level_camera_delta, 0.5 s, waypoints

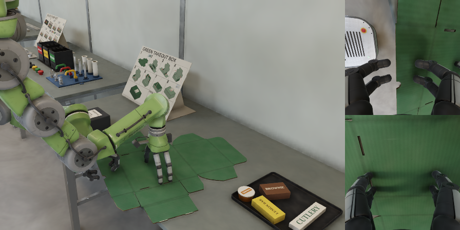R -44 707 1043, 1 100 0, -40 0 92, 126, tips 19 -72 147, 18 72 147, -18 72 147, -18 -71 146. L -238 726 1041, 28 95 12, 87 -31 38, 46, tips 18 31 130, 18 -31 131, -18 -31 131, -18 31 131. Base. Camera 1522, 1 42 91, 100 -1 0

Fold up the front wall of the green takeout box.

R497512498499501501487t499504502i500498501m500498501r500503501 L504501502499500502501t500500500i500500500m500500500r500500500 B500500500
